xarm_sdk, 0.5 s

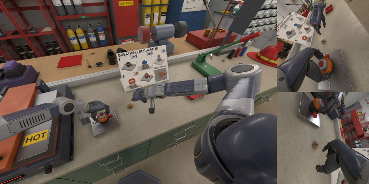R 527 -208 67, 33 -20 -92, 53 84 1, 36, tips 15 12 125, 15 81 125, 6 44 74, -10 40 66, -21 39 60. L 497 47 80, 0 0 -100, -40 92 0, 53, tips 14 -13 124, 23 -80 125, 6 -80 125, -10 -42 56, -22 -42 51. Base. Head -22 47. Camera 109 -31 652, 63 -26 -73, -38 -93 0
right.set_servo_cartesian([527.4, -208.3, 67.4, 179.4, 22.7, 147.4])
right.set_gripper_position(315)
right.move_thumb(15.5, 11.8, 124.6)
right.move_index(15.2, 81.3, 125.2)
right.move_middle(6.1, 43.5, 74.1)
right.move_ring(-9.9, 40.1, 66.0)
right.move_little(-21.0, 39.1, 59.5)
left.set_servo_cartesian([497.2, 47.1, 80.0, 179.8, 0.1, -156.4])
left.set_gripper_position(466)
left.move_thumb(14.3, -12.7, 124.4)
left.move_index(23.3, -80.5, 125.3)
left.move_middle(5.8, -80.3, 125.4)
left.move_ring(-9.7, -42.4, 55.8)
left.move_little(-21.9, -41.8, 50.7)
base.move(0.0, 0.0, 0.0)
head.move(-22.1, 47.1)

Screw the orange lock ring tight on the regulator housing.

right.set_servo_cartesian([527.3, -208.3, 67.8, 179.4, 22.8, 147.4])
right.set_gripper_position(316)
right.move_thumb(15.6, 11.9, 124.6)
right.move_index(15.3, 81.3, 125.2)
right.move_middle(6.1, 43.5, 74.2)
right.move_ring(-10.0, 40.0, 65.6)
right.move_little(-21.4, 39.1, 58.8)
left.set_servo_cartesian([496.4, 47.2, 80.4, 180.1, 0.0, -185.6])
left.set_gripper_position(336)
left.move_thumb(16.1, -34.0, 121.4)
left.move_index(22.3, -67.9, 123.6)
left.move_middle(6.0, -68.0, 123.1)
left.move_ring(-9.8, -42.3, 56.3)
left.move_little(-21.4, -41.3, 51.1)
base.move(-0.1, -0.2, 0.0)
